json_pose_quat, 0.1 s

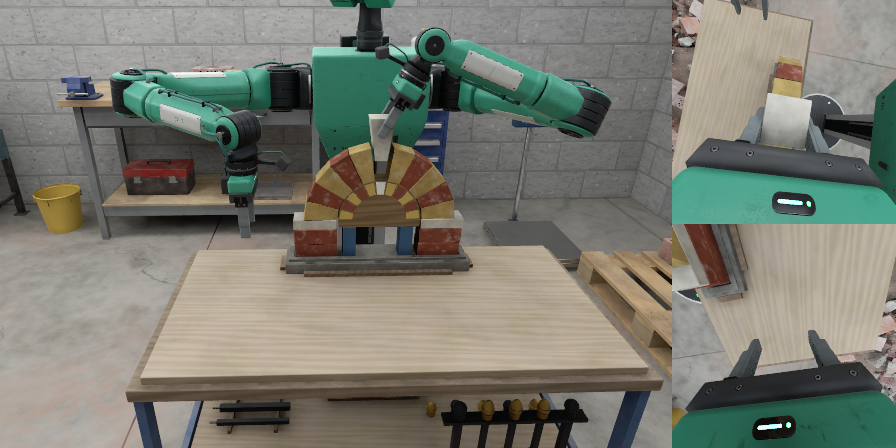R 531 -307 196, 0 1 -100, 100 -1 0, 70. L 404 -5 371, 0 -49 -87, -100 1 -1, 52. Base. Camera 1513 -155 661, -90 4 -43, 4 100 0
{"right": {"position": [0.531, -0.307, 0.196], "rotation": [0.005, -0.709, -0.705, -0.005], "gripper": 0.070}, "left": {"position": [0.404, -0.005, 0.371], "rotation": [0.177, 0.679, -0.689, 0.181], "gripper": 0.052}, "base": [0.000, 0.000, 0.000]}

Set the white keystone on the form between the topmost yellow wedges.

{"left": {"position": [0.404, -0.004, 0.372], "rotation": [0.177, 0.679, -0.688, 0.182], "gripper": 0.042}}
